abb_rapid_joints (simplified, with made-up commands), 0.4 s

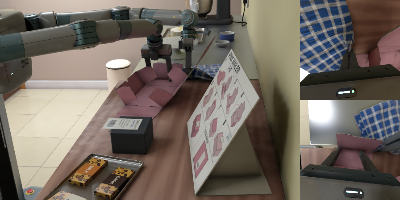R joints 97 -16 -105 47 -67 67 -25, 673 256 18, 4 27 -96, 99 -10 1, 79. L joints 90 29 -90 44 -72 85 -162, 796 277 22, 0 -32 -95, 7 -94 32, 4. Torso joints 651. Base. Camera 1027 -1434 619, -22 90 -38, 98 21 -6
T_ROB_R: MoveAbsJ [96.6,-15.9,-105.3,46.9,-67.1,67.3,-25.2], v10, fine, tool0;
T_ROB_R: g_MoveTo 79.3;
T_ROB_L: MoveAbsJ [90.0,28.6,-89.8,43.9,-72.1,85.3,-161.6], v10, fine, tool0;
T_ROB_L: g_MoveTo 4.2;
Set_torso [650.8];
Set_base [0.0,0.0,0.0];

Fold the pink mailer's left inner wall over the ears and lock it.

T_ROB_R: MoveAbsJ [94.7,-16.5,-106.1,45.4,-67.4,67.5,-26.4], v40, fine, tool0;
T_ROB_R: g_MoveTo 79.4;
T_ROB_L: MoveAbsJ [90.0,25.3,-89.5,37.8,-71.8,86.2,-164.2], v80, fine, tool0;
T_ROB_L: g_MoveTo 0.0;
Set_torso [649.3];
Set_base [0.1,0.1,0.0];
